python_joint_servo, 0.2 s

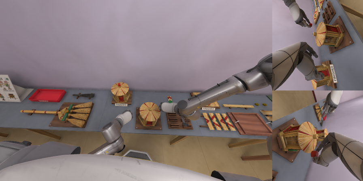R joints 86 50 -129 126 155 40 -114, 509 -150 218, 62 0 -79, 0 100 0, 9, tips 16 33 134, 17 68 135, 7 49 68, -11 46 60. L joints -13 26 -53 130 -31 -62 -10, 400 137 215, 54 39 -74, -58 81 0, 42, tips 12 -11 134, 16 -90 136, 7 -47 80, -11 -43 71. Torso joints 943. Base. Camera 129 10 856, 62 9 -78, 14 -99 0
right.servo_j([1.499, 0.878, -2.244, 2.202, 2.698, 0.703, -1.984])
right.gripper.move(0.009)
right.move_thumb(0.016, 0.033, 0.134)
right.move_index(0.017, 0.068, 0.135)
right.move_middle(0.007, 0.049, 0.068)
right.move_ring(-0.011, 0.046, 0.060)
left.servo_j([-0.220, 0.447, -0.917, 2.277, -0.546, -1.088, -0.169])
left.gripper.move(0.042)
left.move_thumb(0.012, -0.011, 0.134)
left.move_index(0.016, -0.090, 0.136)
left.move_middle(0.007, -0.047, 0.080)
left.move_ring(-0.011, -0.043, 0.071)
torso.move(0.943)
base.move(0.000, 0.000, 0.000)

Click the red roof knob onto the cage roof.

right.servo_j([1.571, 0.792, -2.240, 2.217, 2.713, 0.647, -1.998])
right.gripper.move(0.000)
right.move_thumb(0.016, 0.040, 0.133)
right.move_index(0.018, 0.062, 0.134)
right.move_middle(0.007, 0.048, 0.068)
right.move_ring(-0.011, 0.046, 0.061)
left.servo_j([-0.220, 0.448, -0.917, 2.277, -0.545, -1.088, -0.169])
left.move_thumb(0.013, -0.010, 0.134)
left.move_index(0.016, -0.091, 0.136)
